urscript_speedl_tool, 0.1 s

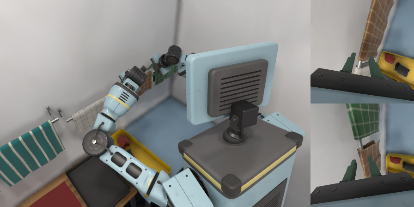R -10 647 926, -53 75 39, 57 66 -50, 33. L -143 642 780, -36 74 57, 55 66 -51, 39. Base. Camera 1099, 2 70 72, 100 -2 0

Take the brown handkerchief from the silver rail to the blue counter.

speedl(in_tool([0.001, -0.022, 0.016, -0.38, 0.03, 0.05]), a=5) # right
rq_move(178) # right
speedl(in_tool([0.003, -0.013, 0.015, -0.38, 0.00, -0.07]), a=5) # left
rq_move(165) # left
set_base([0.000, 0.000, 0.00])
